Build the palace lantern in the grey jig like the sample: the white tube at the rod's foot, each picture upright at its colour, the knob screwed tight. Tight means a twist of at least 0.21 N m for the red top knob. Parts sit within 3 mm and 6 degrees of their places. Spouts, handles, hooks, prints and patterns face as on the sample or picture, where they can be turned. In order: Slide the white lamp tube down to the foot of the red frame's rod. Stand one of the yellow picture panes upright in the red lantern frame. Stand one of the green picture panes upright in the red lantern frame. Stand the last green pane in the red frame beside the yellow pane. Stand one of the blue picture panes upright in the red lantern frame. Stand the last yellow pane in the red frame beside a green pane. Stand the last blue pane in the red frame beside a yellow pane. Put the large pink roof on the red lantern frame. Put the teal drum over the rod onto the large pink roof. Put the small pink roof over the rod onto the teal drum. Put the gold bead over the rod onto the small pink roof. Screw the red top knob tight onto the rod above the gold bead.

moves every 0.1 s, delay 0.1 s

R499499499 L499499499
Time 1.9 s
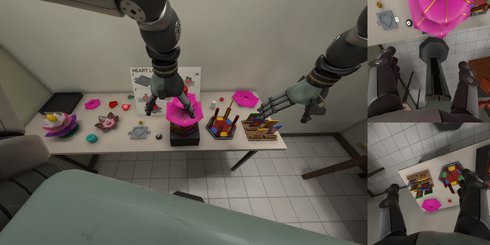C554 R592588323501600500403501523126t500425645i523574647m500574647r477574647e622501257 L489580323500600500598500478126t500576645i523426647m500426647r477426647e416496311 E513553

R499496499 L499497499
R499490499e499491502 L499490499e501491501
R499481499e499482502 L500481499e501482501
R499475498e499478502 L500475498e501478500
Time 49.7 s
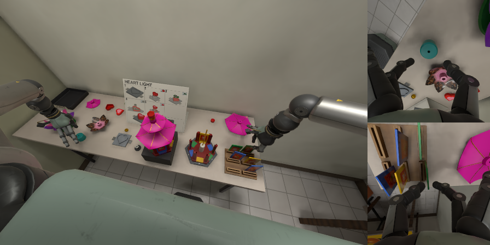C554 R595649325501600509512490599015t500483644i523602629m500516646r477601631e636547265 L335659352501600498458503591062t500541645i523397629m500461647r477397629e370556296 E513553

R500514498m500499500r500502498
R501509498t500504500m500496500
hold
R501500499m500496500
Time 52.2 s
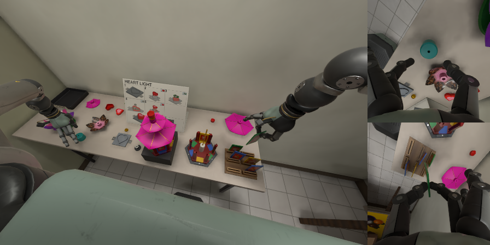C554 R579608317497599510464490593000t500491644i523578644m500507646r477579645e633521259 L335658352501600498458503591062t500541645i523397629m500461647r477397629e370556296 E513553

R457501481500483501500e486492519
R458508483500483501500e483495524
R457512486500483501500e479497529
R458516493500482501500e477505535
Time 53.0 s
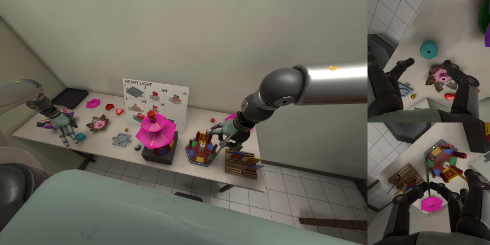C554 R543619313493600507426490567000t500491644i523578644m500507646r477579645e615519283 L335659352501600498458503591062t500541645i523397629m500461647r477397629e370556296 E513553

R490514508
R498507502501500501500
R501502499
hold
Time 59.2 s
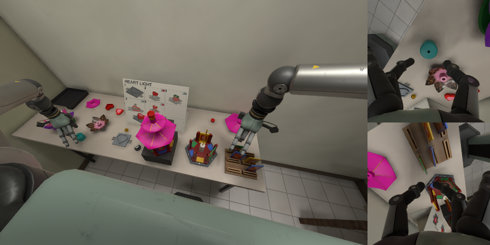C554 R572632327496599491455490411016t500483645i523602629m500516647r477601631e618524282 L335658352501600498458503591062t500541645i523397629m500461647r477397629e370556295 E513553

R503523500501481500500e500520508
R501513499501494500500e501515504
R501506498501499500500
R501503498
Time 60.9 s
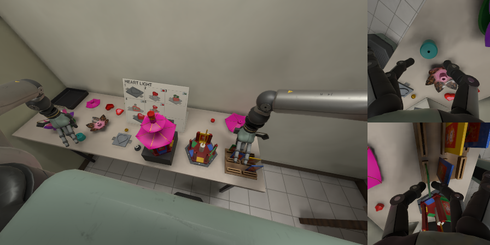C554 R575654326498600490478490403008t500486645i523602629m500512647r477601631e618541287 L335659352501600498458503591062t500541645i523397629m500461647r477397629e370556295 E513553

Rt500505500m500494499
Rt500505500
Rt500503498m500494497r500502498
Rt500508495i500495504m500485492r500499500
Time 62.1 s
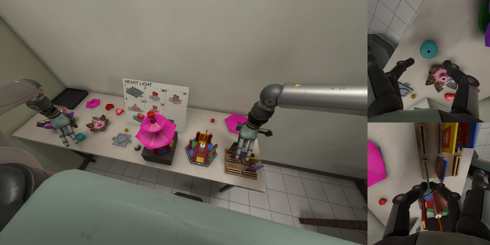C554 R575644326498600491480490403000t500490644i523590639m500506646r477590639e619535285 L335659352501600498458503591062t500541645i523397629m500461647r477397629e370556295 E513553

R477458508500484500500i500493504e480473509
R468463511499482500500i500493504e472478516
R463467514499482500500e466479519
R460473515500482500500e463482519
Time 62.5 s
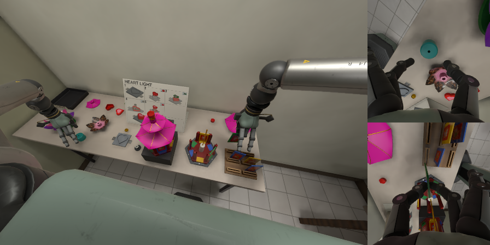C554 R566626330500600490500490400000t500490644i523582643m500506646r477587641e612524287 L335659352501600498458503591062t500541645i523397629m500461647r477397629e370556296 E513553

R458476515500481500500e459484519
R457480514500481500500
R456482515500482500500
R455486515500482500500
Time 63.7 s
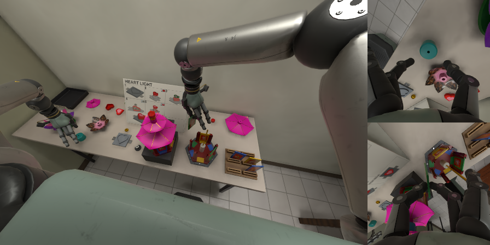C554 R513617346509599492572488431000t500490644i523579645m500506646r477587641e560518304 L335659352501600498458503591062t500541645i523397629m500461647r477397629e371555295 E513553

R515515487
R505508494
R500502498
hold
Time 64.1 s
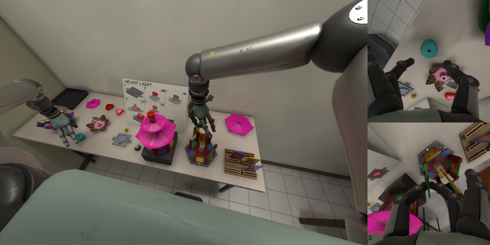C554 R519625341508599493573490433000t500490644i523579645m500506646r477587641e566519305 L335658352501600498458503591062t500541645i523397629m500461647r477397629e370556295 E513553

hold
hold
hold
R502499499
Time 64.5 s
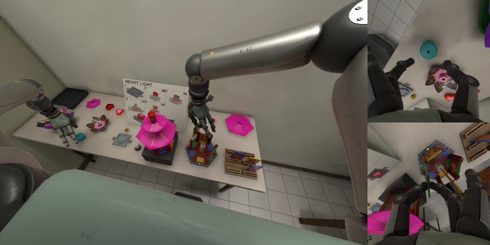C554 R519625340508599493573489433000t500490644i523579645m500506646r477587641e567519305 L335659352501600498458503591062t500541645i523397629m500461647r477397629e370555295 E513553

R502499499
hold
hold
hold
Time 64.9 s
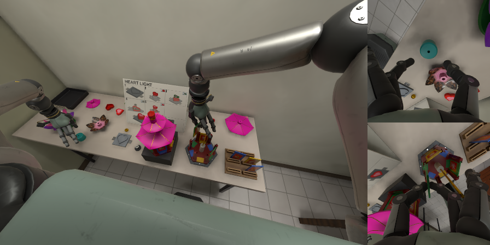C554 R519624341508599493573489433000t500490644i523579645m500506646r477587641e567519305 L335659352501600498458503591062t500541645i523397629m500461647r477397629e370556295 E513553

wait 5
R500500498
R499501497
R498501496
R497501495499500500500
R498502495
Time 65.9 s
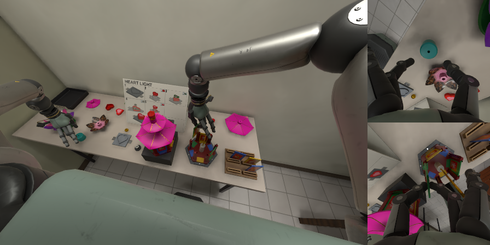C554 R518625340508599493573489433000t500490644i523579645m500506646r477587641e567520305 L335659352501600498458503591062t500541645i523397629m500461647r477397629e370556295 E513553

R498502496
R499502497500499500500
R499503497
R500504498
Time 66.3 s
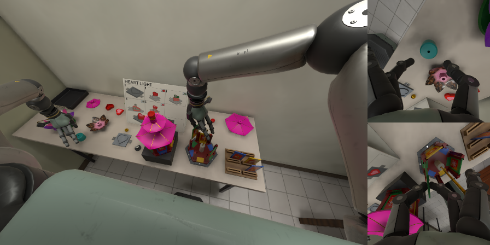C554 R517626339508599492574489433000t500490644i523579645m500506646r477587641e566521305 L335659352501600498458503591062t500541645i523397629m500461647r477397629e370556295 E513553

R501504498
R501504498
R501504499
R501503499
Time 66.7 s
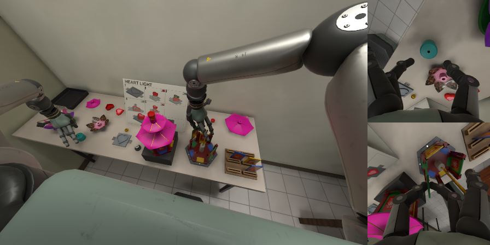C554 R517628338508599492574488434000t500490644i523579645m500506646r477587641e566522306 L335659352501600498458503591062t500541645i523397629m500461647r477397629e370556295 E513553

hold
hold
hold
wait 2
R499499499
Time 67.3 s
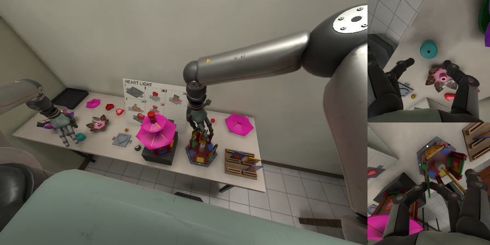C554 R517629338508599492574489434000t500490644i523579645m500506646r477587641e566522306 L335659352501600498458503591062t500541645i523397629m500461647r477397629e370556295 E513553

hold
hold
hold
R501510498
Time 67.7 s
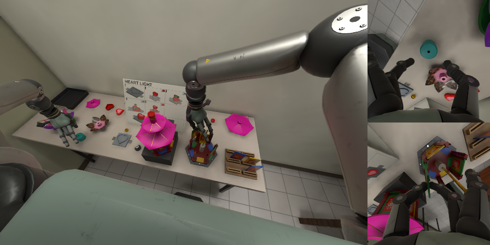C554 R517629339508599492574488434000t500490644i523579645m500506646r477587641e565523306 L335659352501600498458503591062t500541645i523397629m500461647r477397629e370556295 E513553

R501521498
R502531498
R502538499
R502535498
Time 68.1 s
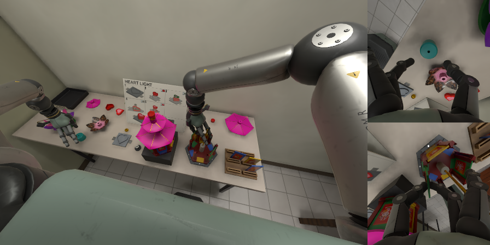C554 R517640338508599492574488434000t500490644i523579645m500506646r477587641e565528308 L335659352501600498458503591062t500541645i523397629m500461647r477397629e370555295 E513553

R502527498
R501516499
R501509498t500511495m500484492
R501504498500501500500t500504499m500494498
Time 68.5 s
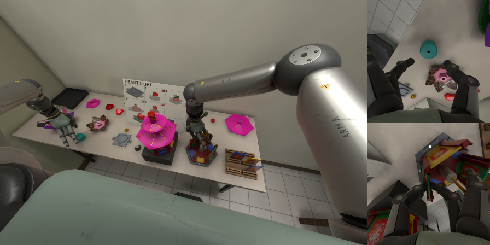C554 R517651338508599492574488434000t500490644i523579645m500506646r477587641e563537310 L335659352501600498458503591062t500541645i523397629m500461647r477397629e370555295 E513553

Rt500499500m500501500
hold
Rt500499500m500501500
hold
R501500499t500497500m500503500
Rt500494500i500508496m500507500r500505497
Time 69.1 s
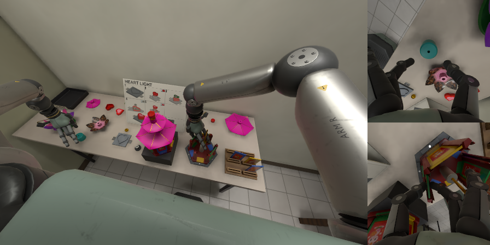C554 R517651338508599492573488433002t500488645i523579645m500508646r477587641e563537310 L335659352501600498458503591062t500541645i523397629m500461647r477397629e370555295 E513553

Rt500493500i500514492r500508494
Rt500495500i500517489
R501497499t500499500i500514490r500508494
R501489499i500509493r500509493
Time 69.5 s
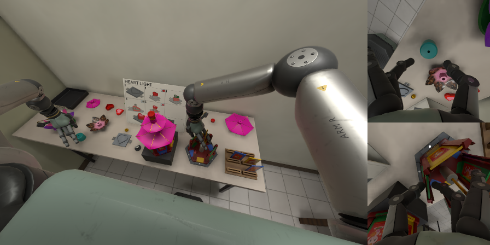C554 R517652338508599491573488433014t500482645i523591639m500514646r477593637e563538310 L335659352501600498458503591062t500541645i523397629m500461647r477397629e370555295 E513553

R501478499i500507494m500501500r500507494
R501464498r500504496
R501453498i500503497r500502498
R501444499e500463489
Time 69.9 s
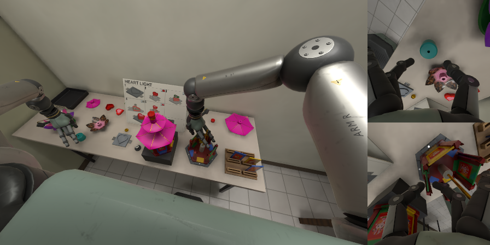C554 R517642338508599492573488433015t500483645i523601631m500515646r477600632e565531308 L335659352501600498458503591062t500541645i523397629m500461647r477397629e370555295 E513553

R503440500500501499500i500501499r500502498
R516449502500509500500r500504496
R532465505500519500500
R548489505500526500500r500504496
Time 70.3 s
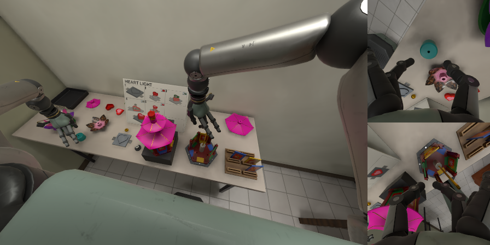C554 R520619339508599492569489429015t500483645i523602629m500515646r477598633e569516303 L335659352501600498458503591062t500541645i523397629m500461647r477397629e371555295 E513553

R558509501500530500500
R560521494500531501500
R557525486501531500500
R552527478501531500500e549519483
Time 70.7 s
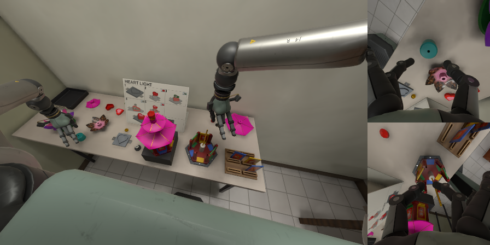C554 R543620340503599490533489406015t500483645i523602629m500515646r477598633e590519299 L335659352501600498458503591062t500541645i523397629m500461647r477397629e370555295 E513553

R548527473501530500500r500504496
R544528468500530500500
R538528465500528500500r500506494
R530523468500522500500
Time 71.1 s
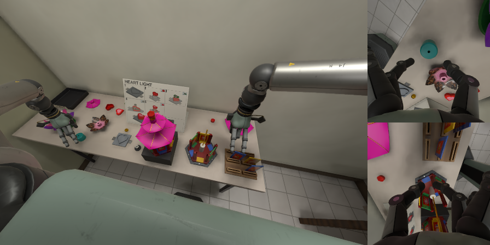C554 R564632329498600491487491401015t500483645i523602629m500515646r477598633e613528289 L335659352501600498458503591062t500541645i523397629m500461647r477397629e370556295 E513553

R521517473500514499500
R512511482500506499500r500504496
R506507489500502500500
R503504494
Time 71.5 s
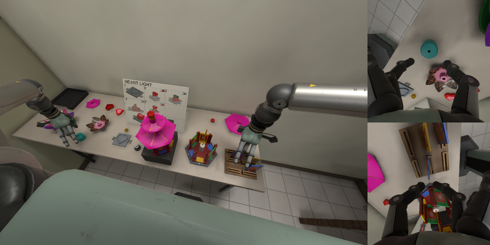C554 R573641318497600492464491407015t500483645i523602629m500516646r477599632e623534280 L334659352501600498458503591062t500541645i523397629m500461647r477397629e370556296 E513553

R502502497
hold
Rr500504496
hold
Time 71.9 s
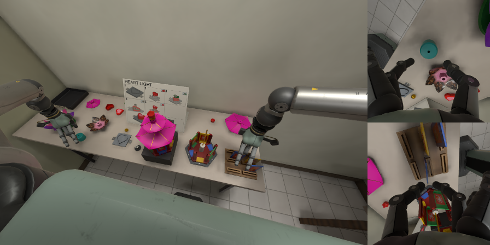C554 R574642316497600492464491407015t500483645i523602629m500515646r477598633e625535279 L335659352501600498458503591062t500541645i523397629m500461647r477397629e370556296 E513553

hold
R504508498
R507516497r500504496e498505503
R506518497e498508504
R504517498
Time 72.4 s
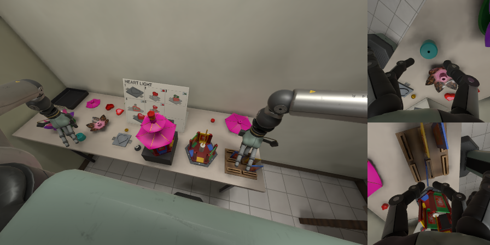C554 R575646316497600491464491407015t500483645i523602629m500516646r477598633e625536279 L335659352501600498458503591062t500541645i523397629m500461647r477397629e370556296 E513553

R502516498500501500500
R501514498t500501500m500499500
R501509499500500500500t500504500m500496500r500505496
R501504499
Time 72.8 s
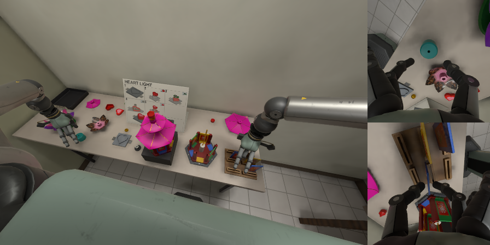C554 R576653316497600491463490407015t500483645i523602629m500515646r477598633e625541281 L335659352501600498458503591062t500541645i523397629m500461647r477397629e370556296 E513553

Rt500504500m500496500
Rt500504500m500495500
Rt500504500
Rt500504500m500495500
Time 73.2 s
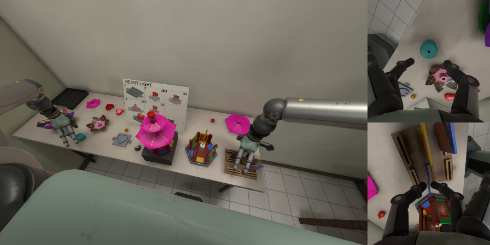C554 R576654316497600491464490407006t500487645i523602629m500511646r477601630e624542281 L335659352501600498458503591062t500541645i523397629m500461647r477397629e370556296 E513553

Rt500504500m500495500
Rt500502499m500496498
Rt500507497i500497503m500488494r500499501
Rt500513493i500494505m500480488r500495504
R501498499t500515492m500478487r500492506
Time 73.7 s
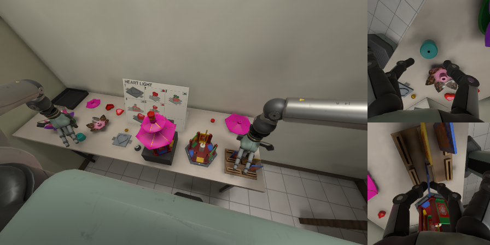C554 R576654316497600491464490407000t500490645i523602629m500508646r477601630e624542281 L335659352501600498458503591062t500541645i523397629m500461647r477397629e370556296 E513553

R501489499i500494505m500478488r500493506
R500478499t500514493i500494505r500494505
R500464499500502500500i500493505r500493504
R500454500500505500500i500493505e502474490
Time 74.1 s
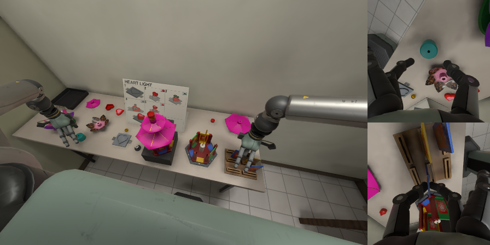C554 R576649316497600491464490407000t500491644i523595635m500507646r477594636e625539279 L335659352501600498458503591062t500541645i523397629m500461647r477397629e370556296 E513553

R495447509500517500500i500493504r500497502e498473493
R488446519499529500500i500493504r500501499e493477500
R480452529499535500500i500493504e484481511
R471461535499536500500i500493504e477485520
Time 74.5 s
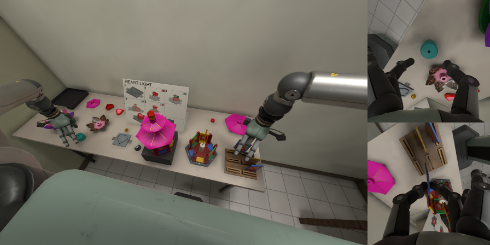C554 R573627320495600492442491419000t500491644i523587641m500507646r477585642e625528276 L335658352501600498458503591062t500541645i523397629m500461647r477397629e370556296 E513553

R459475531500536501500e473494526
R453491520500533501500e473502527
R454506505500523500500e476508525
R462517492500510500500e481511520
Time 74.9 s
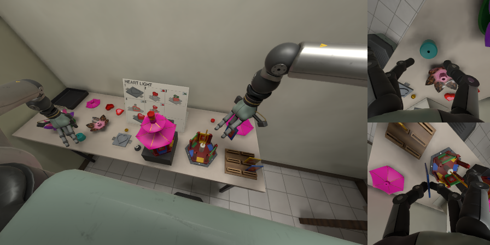C554 R556616333491599496409490461000t500491644i523581644m500507646r477584643e614525286 L335659352501600497458503591062t500541645i523397629m500461647r477397629e370556295 E513553

R475518490
R488514493
R496508496
hold
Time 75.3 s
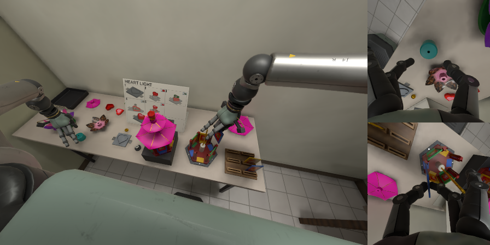C554 R545623331491600497405490469000t500491644i523580644m500507646r477584643e609529292 L335659352501600498458503591062t500541645i523397629m500461647r477397629e370556295 E513553

hold
hold
hold
R501499499
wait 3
R501500499
R500501501500501500500
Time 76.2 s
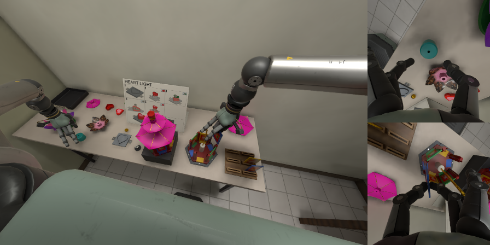C554 R544624331491600497406490469000t500491644i523580644m500507646r477584643e609529292 L335659352501600498458503591062t500541645i523397629m500461647r477397629e370556295 E513553

R499502502
R499503502
R500503502501500500500
R500503501
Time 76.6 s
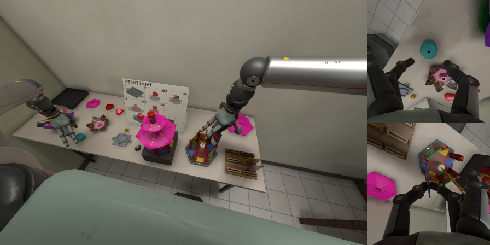C554 R544625332491600497405490469000t500491644i523580644m500507646r477584643e608530293 L335659352501600498458503591062t500541645i523397629m500461647r477397629e370556295 E513553

R500503500501501500500
R500503500
R501503499
R501504499
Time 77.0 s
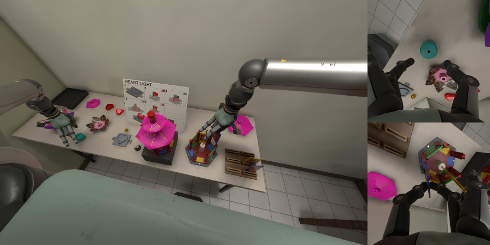C554 R543626333491600498405491470000t500491644i523580644m500507646r477584643e607531294 L335659352501600498458503591062t500541645i523397629m500461647r477397629e370556295 E513553

R501504499
R501504499
R501503498
hold
